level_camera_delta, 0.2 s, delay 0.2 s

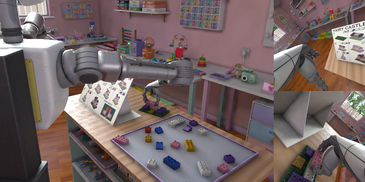R 89 587 1354, 0 100 0, -80 0 60, 58, tips 13 14 134, 25 88 135, 7 88 135, -11 47 60. L -464 319 1332, 0 100 0, -10 0 -99, 104, tips 9 10 133, 25 -112 135, 6 -113 135, -11 -113 131. Base. Camera 634, 0 36 93, 100 0 0

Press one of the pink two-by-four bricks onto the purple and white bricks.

R501501499499500500503t500498499i500501500m500502499r500500500 L502500501500500500500 B500500500
